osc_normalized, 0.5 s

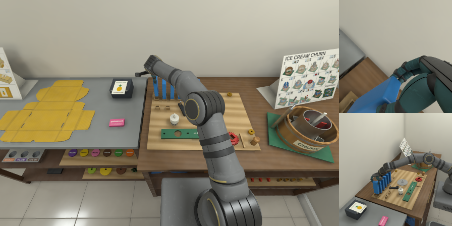R 676 235 1008, 14 0 -99, 99 -1 14, 43, tips 12 10 105, 20 65 105, 5 65 105. Base. Head 0 52. Camera 15 159 1541, 61 0 -79, 0 -100 0

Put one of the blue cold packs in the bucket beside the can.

[0.002, 0.001, 0.074, 0.000, 0.000, 0.000, 0.30, 0.000, 0.000, 0.000, 0.000, 0.000, 0.000, 0.000, 0.000, 0.000, 0.000, 0.000, 0.000, 0.000, 0.000]
